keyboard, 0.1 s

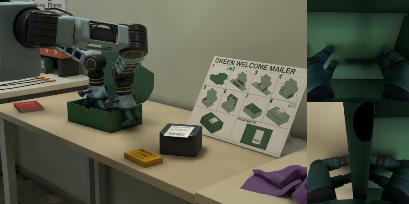R -104 522 1752, 7 100 -5, -73 8 68, 6, tips 19 -5 105, 19 17 108, -19 17 107, -19 -4 103. L -226 508 1873, 1 100 1, -74 0 68, 95, tips 19 55 131, 19 -56 131, -19 -55 131, -19 55 131. Base. Camera 524, 0 23 97, 100 1 0

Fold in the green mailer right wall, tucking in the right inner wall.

R> f3 x2 L> x4 ring 0 0 -1
